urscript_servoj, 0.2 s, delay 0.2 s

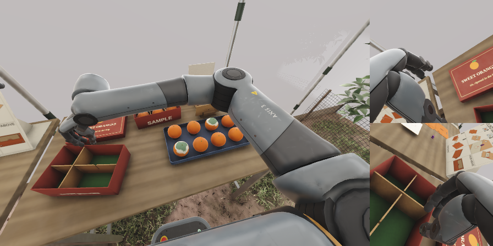R joints 94 17 -75 92 86 -49 15, 447 277 138, -1 4 -100, 14 99 4, 19, tips 17 29 124, 25 64 125, 6 64 125, -14 65 121. L joints 66 126 -47 104 -69 69 -165, 460 411 338, 1 0 -100, -98 -17 -1, 96, tips 17 13 122, 29 -106 123, 6 -107 125, -18 -107 121. Torso joints 600. Base. Head -12 47. Camera 128 -16 505, 67 -14 -73, -20 -98 0
servoj([1.6432, 0.3046, -1.3168, 1.6076, 1.4988, -0.8485, 0.2538]) # right
rq_move(205) # right
set_thumb([0.017, 0.029, 0.124]) # right
set_index([0.025, 0.064, 0.125]) # right
set_middle([0.006, 0.064, 0.125]) # right
set_ring([-0.014, 0.065, 0.121]) # right
servoj([1.1444, 2.2046, -0.8285, 1.8200, -1.1996, 1.2122, -2.8711]) # left
rq_move(0) # left
set_thumb([0.017, 0.013, 0.122]) # left
set_index([0.029, -0.106, 0.123]) # left
set_middle([0.006, -0.107, 0.125]) # left
set_ring([-0.018, -0.107, 0.121]) # left
set_torso([0.600])
set_base([0.000, 0.000, 0.0000])
set_head([-0.2015, 0.8160])

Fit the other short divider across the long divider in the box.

servoj([1.5975, 0.6053, -1.3679, 1.8717, 1.3807, -0.8367, 0.4794]) # right
set_thumb([0.017, 0.028, 0.124]) # right
servoj([1.1440, 2.2009, -0.8222, 1.8172, -1.2027, 1.2184, -2.8689]) # left
set_torso([0.599])
set_base([0.000, 0.000, -0.0002])
